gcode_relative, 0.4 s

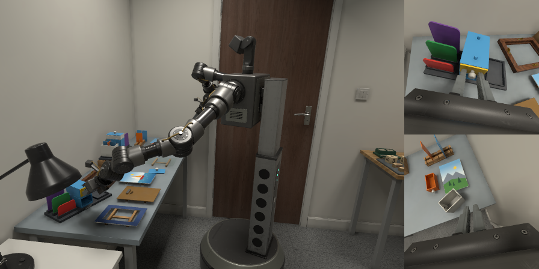R 550 -318 950, 57 10 -82, 17 -98 0, 8. L 505 755 840, 77 -5 -64, -7 -100 0, 24. Base. Camera -358 1454 1397, 41 -87 -28, -90 -43 3

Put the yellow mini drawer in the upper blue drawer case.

T1 G91 G1 X0.0 Y0.0 Z0.0 A0.0 B0.0 C0.0 S9.1
T2 G91 G1 X-21.8 Y1.7 Z17.7
